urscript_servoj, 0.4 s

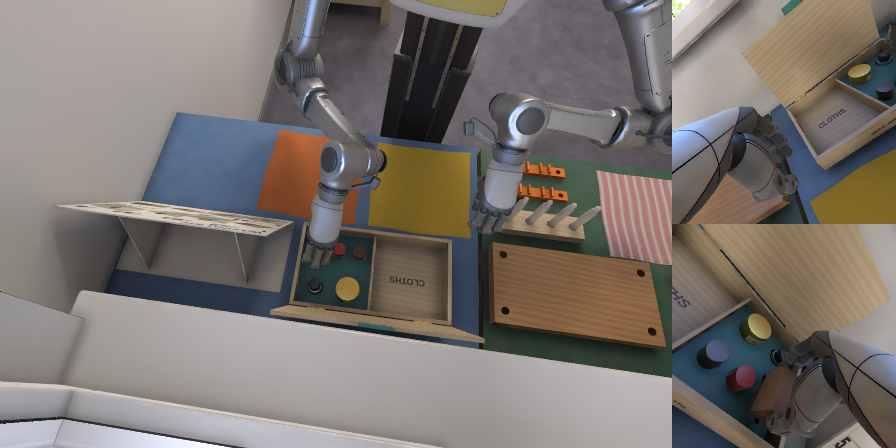R joints 15 14 -43 101 -12 -79 33, 573 -112 79, 5 -26 -96, 98 21 0, 64, tips 12 12 134, 26 91 135, 7 92 135, -11 85 132. L joints 11 47 -61 139 -6 -95 83, 413 206 154, 0 -1 -100, -98 -20 0, 26, tips 15 -29 134, 25 -71 135, 6 -72 135, -11 -73 131. Torso joints 882. Base. Camera 876 33 926, -39 -14 -91, -34 94 1
servoj([0.2695, 0.2437, -0.7583, 1.7594, -0.2115, -1.3795, 0.5732]) # right
rq_move(98) # right
set_thumb([0.012, 0.012, 0.134]) # right
set_index([0.026, 0.091, 0.135]) # right
set_middle([0.007, 0.092, 0.135]) # right
set_ring([-0.011, 0.085, 0.132]) # right
servoj([0.1955, 0.8290, -1.0660, 2.4310, -0.1018, -1.6539, 1.4512]) # left
rq_move(190) # left
set_thumb([0.015, -0.029, 0.134]) # left
set_index([0.025, -0.071, 0.135]) # left
set_middle([0.006, -0.072, 0.135]) # left
set_ring([-0.011, -0.073, 0.131]) # left
set_torso([0.882])
set_base([0.000, 0.000, 0.0000])

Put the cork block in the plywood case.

servoj([0.2657, 0.2448, -0.7564, 1.7548, -0.2130, -1.3629, 0.5780]) # right
rq_move(135) # right
set_thumb([0.014, 0.046, 0.127]) # right
set_index([0.023, 0.069, 0.132]) # right
set_middle([0.006, 0.079, 0.133]) # right
set_index([0.025, -0.072, 0.135]) # left
